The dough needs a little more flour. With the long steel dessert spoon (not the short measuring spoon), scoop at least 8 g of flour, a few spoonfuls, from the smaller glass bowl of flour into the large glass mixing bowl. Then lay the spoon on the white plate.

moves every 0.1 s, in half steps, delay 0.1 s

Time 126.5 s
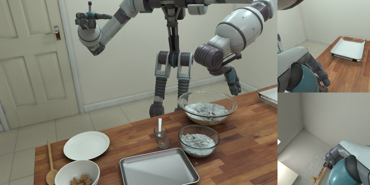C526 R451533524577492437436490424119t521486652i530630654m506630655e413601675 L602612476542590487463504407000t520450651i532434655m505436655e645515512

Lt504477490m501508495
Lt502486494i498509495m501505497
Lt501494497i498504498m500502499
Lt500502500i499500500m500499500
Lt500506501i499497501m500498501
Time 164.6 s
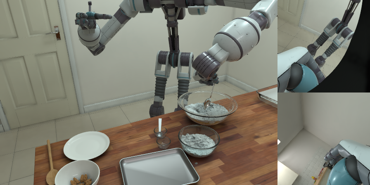C526 R451533524577492437436490424119t521486652i530630654m506630655e413601675 L586612505572559537560474424000t519452653i525435654m507434654e645524511

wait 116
L498496499498502501500
L494492500495506503500
L488486499491512504500
L482482497484516504500
L481480495482520505500
L479478492479522507500
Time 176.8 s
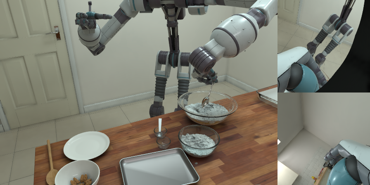C526 R451533524577492437436490424119t521486652i530630654m506630655e413601675 L584609504573563527555470422000t519452653i525435654m507434654e645522511

L477480491479524507500
L474482488479524507500
L467488484481524509500e479476492
L460492480481524509500
L451498476483526508500
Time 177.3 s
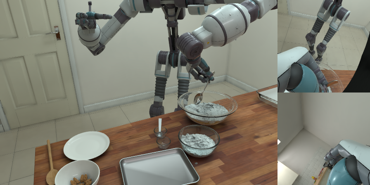C526 R451533524577492437436490424119t521486652i530630654m506630655e413601675 L578605500571570500540459418000t519452653i525435654m507434654e642516510

L444506471483526508500
L435512465485526508500
L430516461485528510500e439496481
L427518458485528510500e437496482
L425518458485528510500e436500484
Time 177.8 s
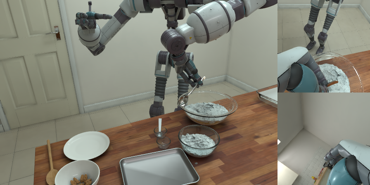C526 R452533524577492437436490424119t521486652i530630654m506630655e413601675 L562607491563573474525449417000t519452653i525435654m507434654e630514506

L423518457485528510500e437504486
L423520457485528510500e437506488
L419522454487528511500e436508490
L416522453487528511500e434510492
L413524456489526509500e433514493
